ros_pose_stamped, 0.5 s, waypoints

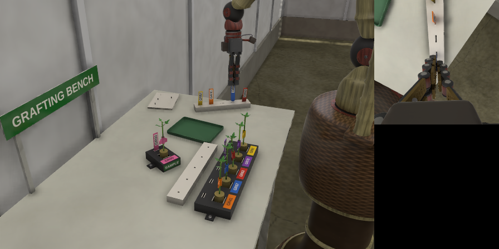R 535 11 115, -11 10 -99, 74 -65 -15, 1. Base. Camera -208 1210 669, 56 -68 -48, -77 -63 -1
pose: {position: {x: 0.5348, y: 0.0106, z: 0.1148}, orientation: {x: -0.908, y: -0.412, z: 0.031, w: 0.069}}
gripper: {position: 0.0008}
base: {forward: 0.0000, left: 0.0000, turn_left: 0.000}

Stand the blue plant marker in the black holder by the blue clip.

pose: {position: {x: 0.5101, y: 0.0961, z: 0.1450}, orientation: {x: -0.873, y: -0.483, z: 0.031, w: 0.057}}
gripper: {position: 0.0000}
